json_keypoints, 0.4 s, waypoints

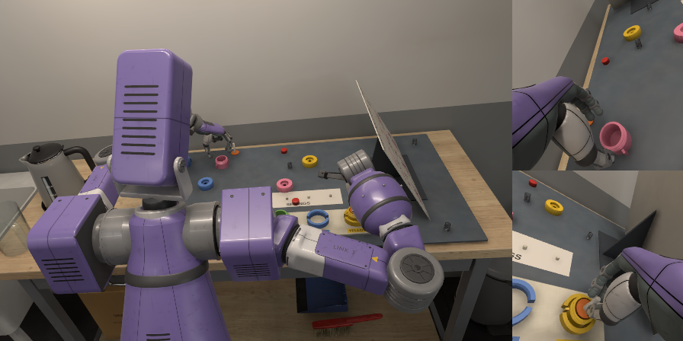R 334 -449 96, 0 0 -100, 94 -34 0, 10, tips 15 35 124, 24 58 125, 6 60 125, -10 41 62. L 674 -12 77, 0 0 -100, -49 87 0, 54, tips 15 -12 125, 24 -81 126, 6 -82 126, -10 -40 66. Base. Camera -505 -285 855, 80 10 -59, 3 -99 -12
{"right": {"points": [333.9, -449.3, 216.5, 320.5, -443.9, 96.4, 348.2, -454.1, 96.5], "thumb": [14.9, 34.5, 124.3], "index": [24.0, 58.2, 125.1], "middle": [6.2, 60.0, 124.8], "ring": [-10.0, 41.0, 62.5]}, "left": {"points": [673.4, -11.5, 197.3, 655.3, 20.4, 77.1, 692.0, -44.2, 77.4], "thumb": [15.0, -12.2, 124.6], "index": [24.0, -81.4, 125.5], "middle": [6.0, -81.6, 125.5], "ring": [-10.0, -40.0, 65.8]}, "base": [0.0, 0.0, 0.000]}

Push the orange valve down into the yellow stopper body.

{"right": {"points": [334.0, -449.3, 221.6, 318.5, -443.2, 101.5, 350.2, -454.9, 101.6], "thumb": [15.0, 32.7, 124.3], "index": [24.0, 60.9, 125.2], "middle": [6.2, 62.0, 124.9], "ring": [-10.0, 40.2, 65.9]}, "left": {"points": [673.4, -11.5, 197.3, 655.3, 20.5, 77.1, 692.1, -44.2, 77.4], "thumb": [15.4, -12.2, 124.6], "index": [24.0, -81.8, 125.5], "middle": [6.0, -81.7, 125.5], "ring": [-10.0, -40.0, 65.6]}, "base": [-0.2, -0.3, 0.000]}
